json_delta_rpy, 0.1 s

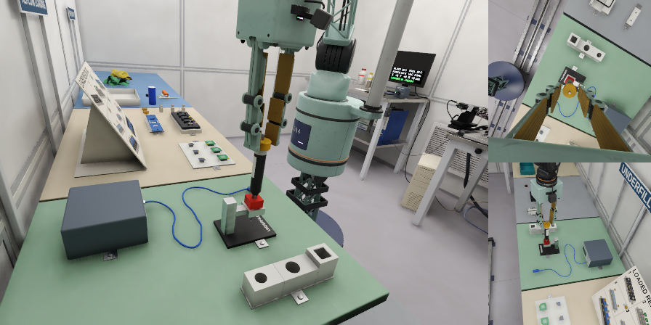R 640 494 231, 0 1 -100, 94 34 0, 48. Camera 897 906 394, -43 -80 -42, -90 43 10

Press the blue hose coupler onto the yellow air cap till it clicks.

{"arm": {"position": {"x": 0.2, "y": -2.2, "z": 7.9}, "rotation": {"roll": -0.1, "pitch": 0.2, "yaw": 0.5}}}
